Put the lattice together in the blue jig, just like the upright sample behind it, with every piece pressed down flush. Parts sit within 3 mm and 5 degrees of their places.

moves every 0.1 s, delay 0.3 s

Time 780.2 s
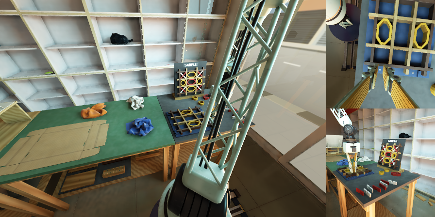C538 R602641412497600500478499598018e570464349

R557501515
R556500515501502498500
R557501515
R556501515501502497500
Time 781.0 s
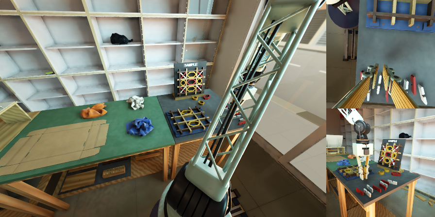C538 R648642424498600500482500598018e595479356

R511511503
R502506501
R500502501
hold
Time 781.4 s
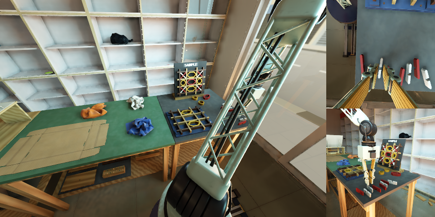C538 R661646427498600500483500599018e603486359

hold
R500503500500501499500
R501507500
R501512500
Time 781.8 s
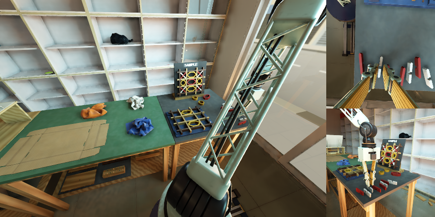C538 R661647427499600501483499599018e602485359

R500513499
R500511500
R500507500
hold
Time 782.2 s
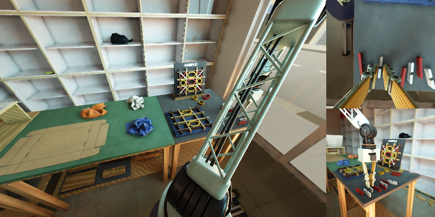C538 R662650427500600500484500599018e603487361

hold
hold
R500500500500500500482
hold
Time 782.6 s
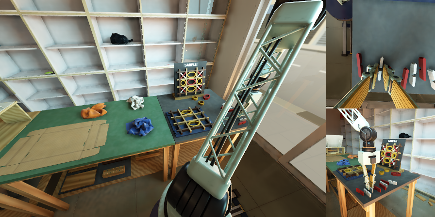C538 R661652427500600500484500599018e604488362

hold
hold
hold
hold
